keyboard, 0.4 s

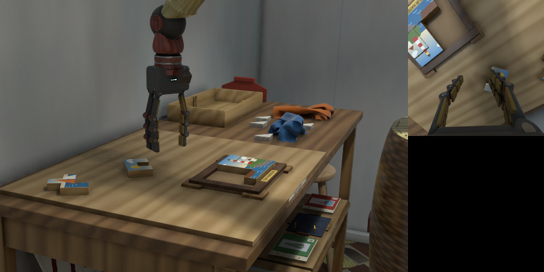R -78 337 1264, 1 100 1, -83 1 -56, 68. Base. Camera 1226, 1 25 97, 100 -2 0

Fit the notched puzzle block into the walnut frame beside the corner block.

> a73 f14 s12 e16 x25
